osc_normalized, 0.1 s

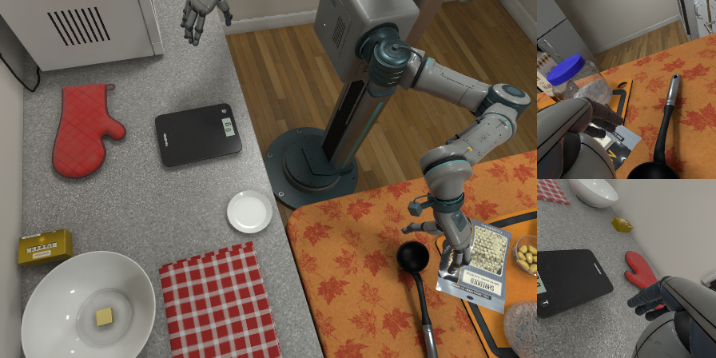R 499 0 189, 0 0 -100, 91 42 0, 93, tips 15 -10 122, 21 103 119, 4 105 123, -13 105 119, -28 101 98. L 181 681 111, 15 8 -99, 45 -89 -1, 93, tips 15 15 120, 21 -108 116, 4 -111 120, -12 -111 117, -28 -107 95. Camera 635 724 849, -20 -38 -90, -95 31 8

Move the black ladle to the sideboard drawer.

[0.000, 0.000, 0.000, 0.000, 0.000, 0.000, -1.00, 0.000, 0.000, 0.000, 0.000, 0.000, 0.000, 0.000, 0.000, 0.000, 0.000, 0.000, 0.000, 0.000, 0.000, 0.000, 0.006, 0.011, -0.028, 0.025, -0.043, 0.085, -1.00, 0.000, -0.007, 0.002, 0.000, 0.000, 0.000, 0.000, 0.000, 0.000, 0.000, 0.000, 0.000, 0.001, 0.013, 0.007]
